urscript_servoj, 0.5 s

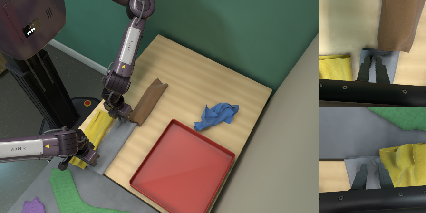R joints 45 50 -80 98 -60 -35 34, 408 -213 832, 12 0 -99, -99 -4 -12, 22. L joints 65 14 -106 85 -63 -29 71, 403 15 832, 12 0 -99, 99 4 12, 11. Torso joints 857. Base. Camera 817 -381 1957, -24 42 -88, 85 53 2
servoj([0.7865, 0.8740, -1.3996, 1.7150, -1.0461, -0.6132, 0.5857]) # right
rq_move(203) # right
servoj([1.1279, 0.2505, -1.8483, 1.4872, -1.0976, -0.5100, 1.2325]) # left
rq_move(230) # left
set_torso([0.857])
set_base([0.000, 0.000, 0.0000])

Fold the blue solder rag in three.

servoj([0.7943, 0.8576, -1.3912, 1.6962, -1.1070, -0.5842, 0.6145]) # right
rq_move(185) # right
servoj([1.1261, 0.2442, -1.8316, 1.4727, -1.1293, -0.4648, 1.2327]) # left
rq_move(186) # left
set_base([0.000, 0.000, -0.0001])
